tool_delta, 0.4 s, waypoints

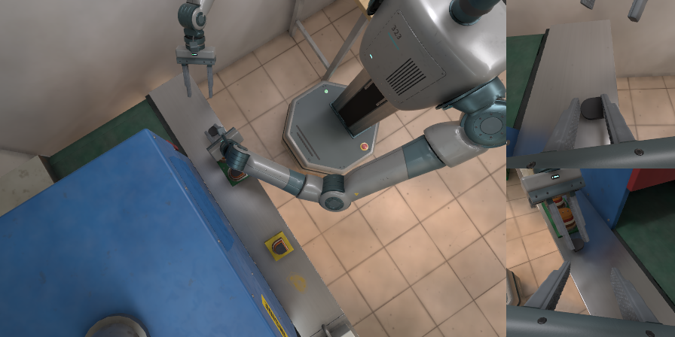R -191 1008 382, -3 73 -69, -100 0 4, 68. L -156 1096 260, -44 72 53, 77 0 64, 36. Base. Camera 1143, 1 100 10, 100 -1 0

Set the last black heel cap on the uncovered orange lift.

R500500500 L489484414491500509464 B500500500
